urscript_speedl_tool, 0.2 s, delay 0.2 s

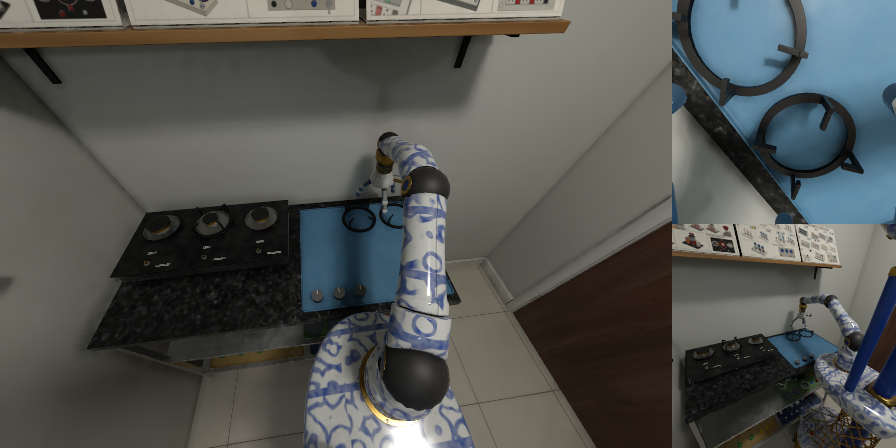R 175 640 680, 1 100 1, -79 1 -61, 142, tips 0 -88 143, 76 44 143, -77 44 143. Base. Camera 761, 0 76 65, 100 0 0

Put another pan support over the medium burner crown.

speedl(in_tool([0.072, -0.138, 0.086, 0.00, 0.02, 0.04]), a=5)
rq_move(0)
set_thumb([0.000, 0.000, 0.000])
set_index([0.000, 0.000, 0.000])
set_middle([0.000, 0.000, 0.000])
set_base([0.000, 0.000, 0.00])
